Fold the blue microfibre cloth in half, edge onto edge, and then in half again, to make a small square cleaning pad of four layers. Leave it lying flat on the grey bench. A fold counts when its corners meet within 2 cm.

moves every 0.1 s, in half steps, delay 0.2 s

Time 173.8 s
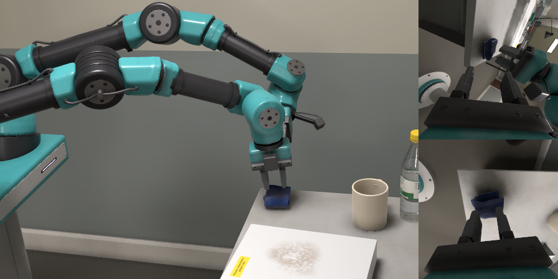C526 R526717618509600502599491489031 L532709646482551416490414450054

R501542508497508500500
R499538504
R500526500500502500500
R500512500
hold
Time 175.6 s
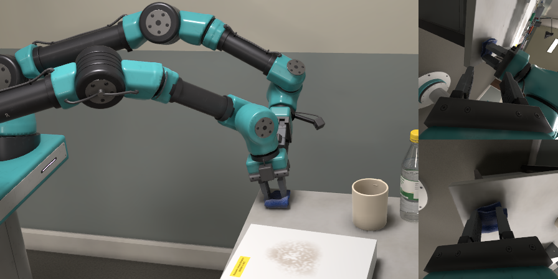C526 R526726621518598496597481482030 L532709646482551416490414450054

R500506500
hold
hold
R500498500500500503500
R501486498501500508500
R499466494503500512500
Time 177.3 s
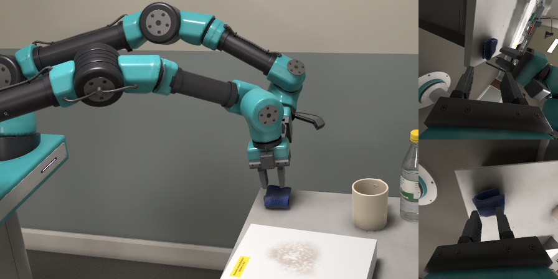C526 R526716616508600498598492482031 L532709646482551416490414450054

R518544473501500508500
R509544482
R503532490
R501516496
hold
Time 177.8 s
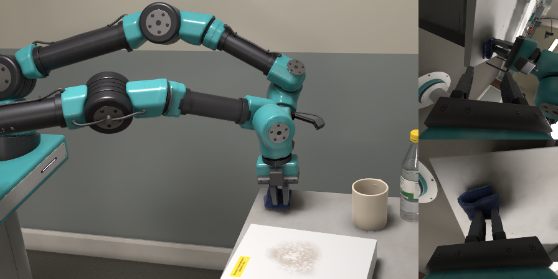C526 R529726611504600499598496481014 L532709646482551416490414450054

R500504500
hold
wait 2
R500504500503500500500
R500504500507500500500
R500504500512500497500
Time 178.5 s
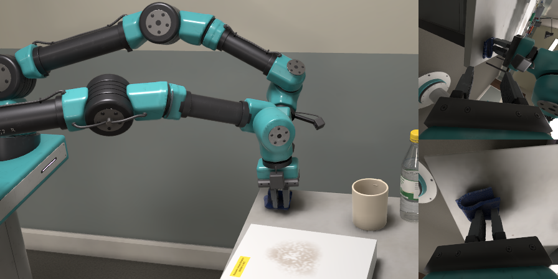C526 R529726611504600500598496482014 L532709646482551416490414450054

R498504499518498496500
R498504499520498497500
R500506500520500497500
R500504500515500496500
R500504500510500497500
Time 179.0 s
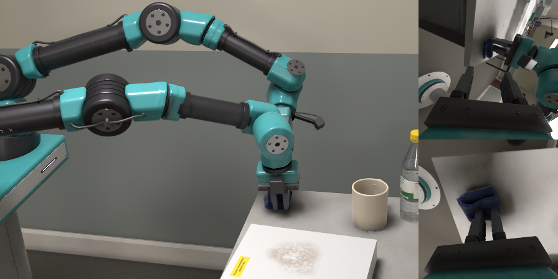C526 R529727611506599516598497482014 L532709646482551416490414450054

hold
hold
hold
R499494502497500500500
R499480502493500502500
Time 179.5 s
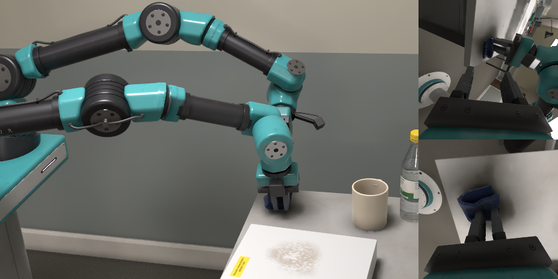C526 R529727610507598520598496482014 L532709646482551416490414450054

R492460501486500502500
R486450499482500501500
R483456500484500501500
R484474501490502500500
R490490500
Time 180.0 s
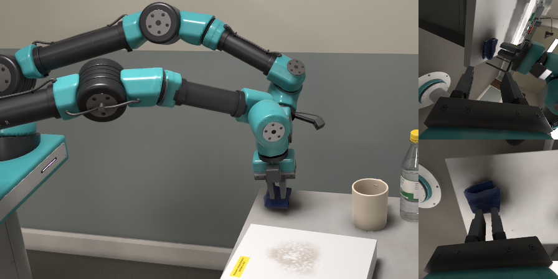C526 R526717611506599508598495482015 L532709646482551416490414450054

hold
hold
R500498500
hold
hold
R502500507498500499503
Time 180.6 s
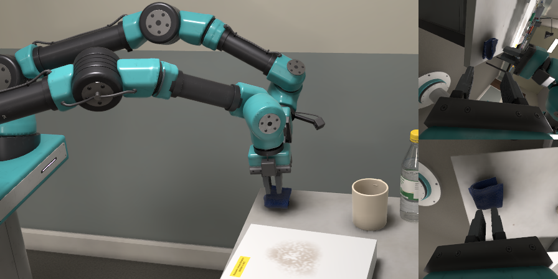C526 R525716611507600506598495481015 L532709646482551416490414450054

R505502514495502496512
R508504526492504494500
R511506536489504492505
R507518533488504489500
R506532525492504487500
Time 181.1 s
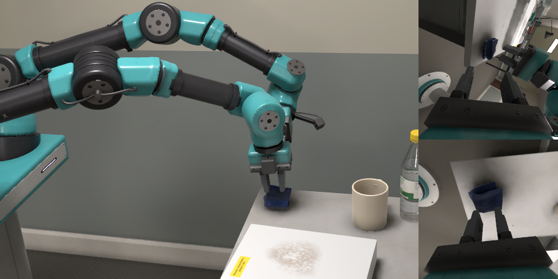C526 R526716615510599502597491480030 L532709646482551416490414450054

R499538514496502489500
R492540507498500493500
R494530501
R497520500
hold
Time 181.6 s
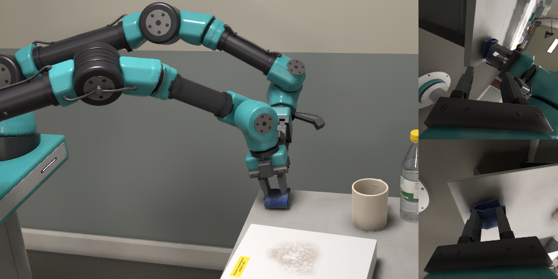C526 R526725620518598496596481479031 L532709646482551416490414450054

hold
hold
hold
R500508500
R500510500
hold
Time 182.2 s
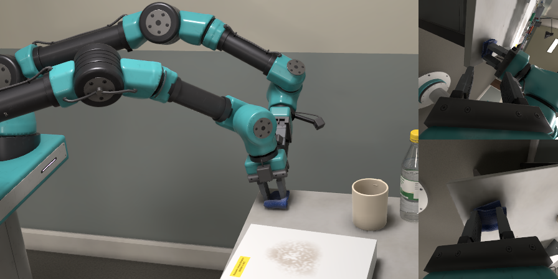C526 R526726620519598496596481479031 L532709646482551416490414450054

R500510500
hold
hold
R500512500
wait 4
R500510500
hold
hold
R500512500
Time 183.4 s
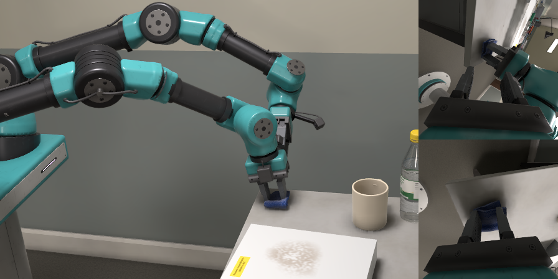C526 R526726620519598496596481479031 L532709646482551416490414450054

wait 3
R500510500
hold
hold
R499504502
R497496500500500503500
R497482498502500507500
R496468495504500508500
R492464487503500510500
R489468482503500510500
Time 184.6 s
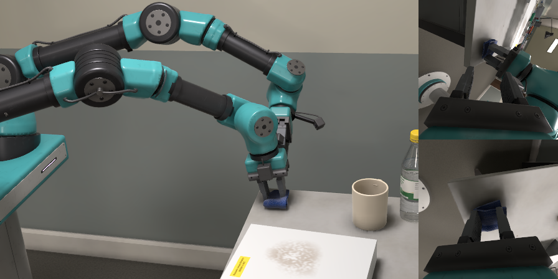C526 R526723619515599497596484479031 L532709646482551416490414450054

R489478482502500507500
R491488488499500504500
R495496494
hold
hold
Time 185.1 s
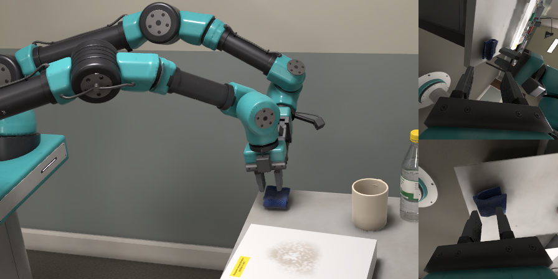C526 R523717615509600498597491478031 L532709646482551416490414450054

hold
R500500500503514500500
R500500500504530501504
R500500500504548501500
R500500500506562499503
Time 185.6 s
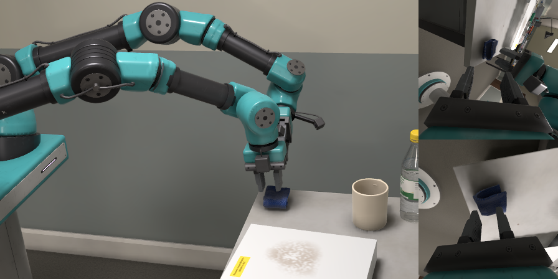C526 R523717615509600498594491467035 L532709646482551416490414450054

R500500500507570498500
R500500500507574498500
R500500500506572499500
R500500500506572499500
R500500500507574498500
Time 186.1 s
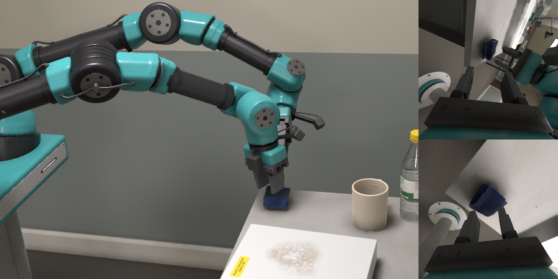C526 R523717615509600498548494413038 L532709646482551416490414450054

R500500500507572498500
R500500500506564499500
R500500500506552499500
R500500500506536499500
R500502500503522500500
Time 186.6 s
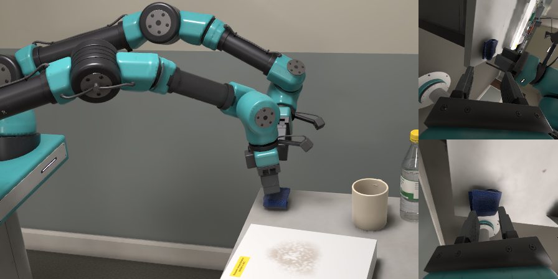C526 R523717615509600498495498400038 L532709646482551416490414450054

R499508502500514503500
R498514503499512504500
R496520502499512504500
R496522502502510504500
R497526500
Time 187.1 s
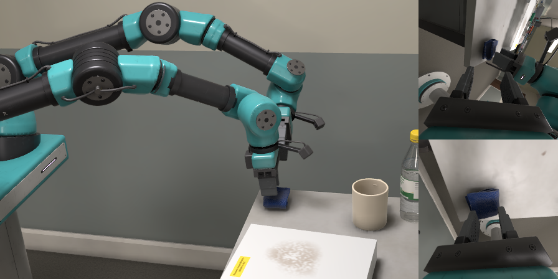C526 R522720616506600497479499402038 L532709646482551416490414450054

R497526500
R497526500
R497522500
R497518500
R497514500
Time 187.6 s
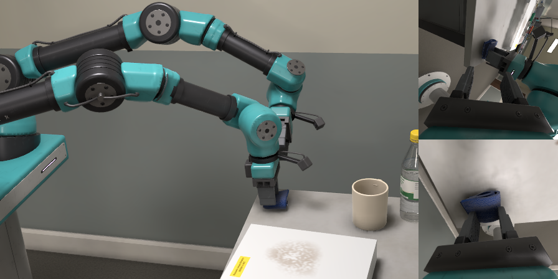C526 R522726616505600498476499403038 L532709646482551416490414450054

hold
R497510500502500501500
hold
hold
hold
hold
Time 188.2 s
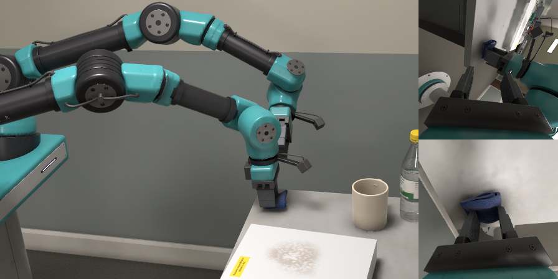C526 R522727616505600499476500403038 L532709646482551416490414450054

R499508502
R497506500
R497504500
hold
R500502500
R500500500
R500498500
R500496500
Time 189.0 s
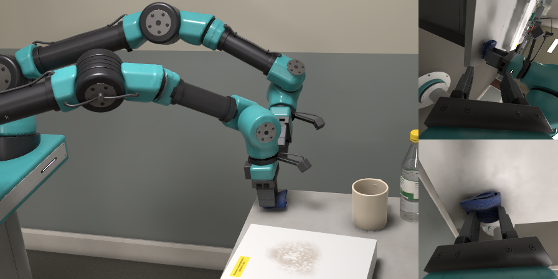C526 R521726616505600499476500403038 L532709646482551416490414450054

R500494500
R500494500
R500492500
R500488500
R500486500
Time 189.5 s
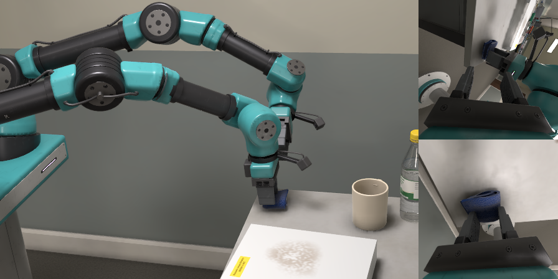C526 R521725616505600499476500403038 L532709646482551416490414450054

R500486500
R500482500
R500480500
R500480500
R500482500
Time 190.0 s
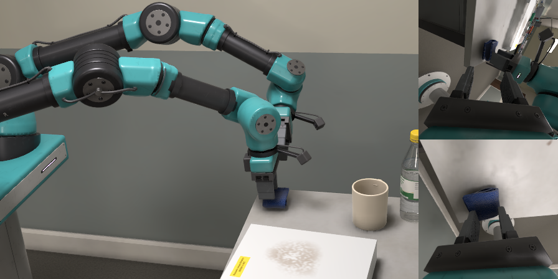C526 R521720616505600499476500403038 L532709646482551416490414450054

R500486500
R499494502
hold
hold
hold
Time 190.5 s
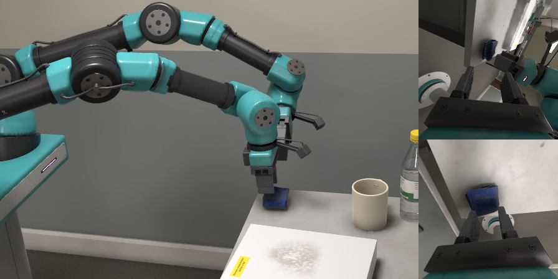C526 R521717616505600499476500403038 L532709646482551416490414450054

R497482498500500500509 L498494509500500500505
R489462494500500500524 L497488518500500500512
R477444487 L494480528
R463438479500500500519 L492476534500500500508
R451440473 L488472536
R443454467500500500510 L486472535500500500507
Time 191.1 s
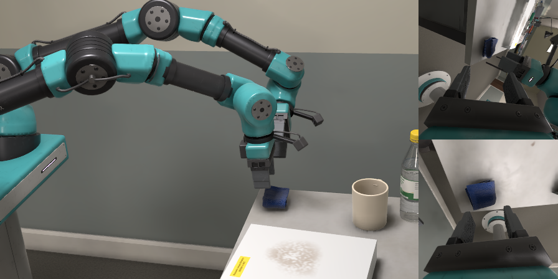C526 R517708614505600499476500403066 L530706651483551416490414450070

R436460462 L486470535
R436464462500500500507 L485470534500500500507
R436468462 L484470531
R439474464 L485474526
R455482471500500503503 L487482520
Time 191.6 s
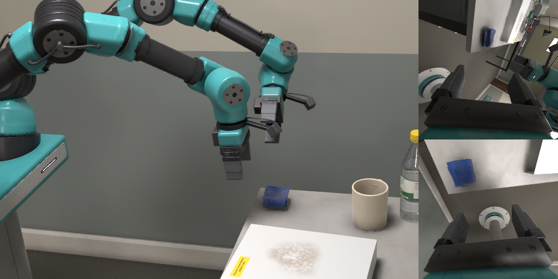C526 R501696604506600499477500403087 L526698660483551416490414450088

R472488481 L492488514
R488494493 L498494506
L499498502500502500503
R500500500 L500500500
hold
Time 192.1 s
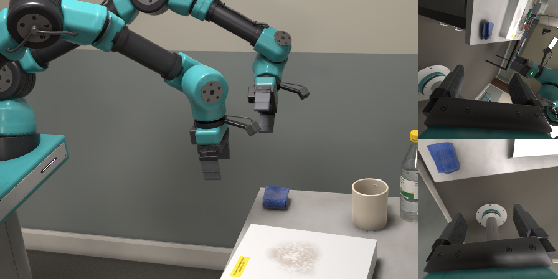C526 R492692599505600499477500403090 L524694664483551416490414450088

hold
hold
hold
hold
hold
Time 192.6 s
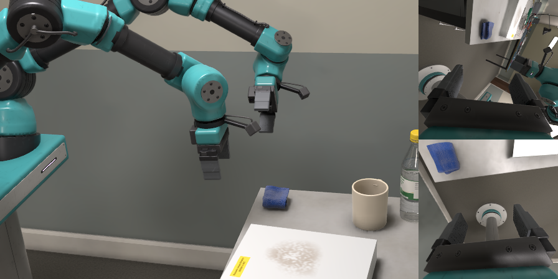C526 R492692599505600499477500403090 L524694664482551416489414450091

hold
hold
hold
hold
hold
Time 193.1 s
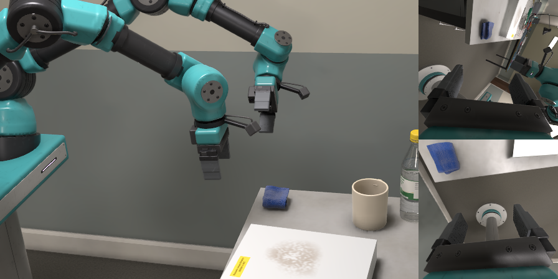C526 R492692599505600499477500403090 L524694664482551416489414450091

done
